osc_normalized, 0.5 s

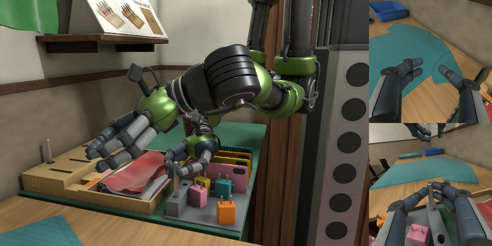R 329 351 101, 41 90 -18, 91 -41 0, 5, tips 0 -12 145, 12 10 146, -12 10 147. L 427 518 200, 73 47 -50, 54 -84 0, 30, tips 0 24 146, 12 -23 147, -12 -23 147. Base. Camera 251 914 350, 10 -96 -25, -99 -11 -1

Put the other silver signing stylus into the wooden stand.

[0.010, -0.003, 0.213, 0.000, 0.000, 0.000, 1.00, 0.000, 0.000, 0.000, 0.000, 0.000, 0.000, 0.000, 0.000, 0.000, 0.000, 0.000, 0.000, 0.000, 0.000, 0.000, 0.53, 0.000, 0.000, 0.000, 0.000, 0.000, 0.000, 0.000, 0.000, 0.000, 0.000, 0.000, 0.000]
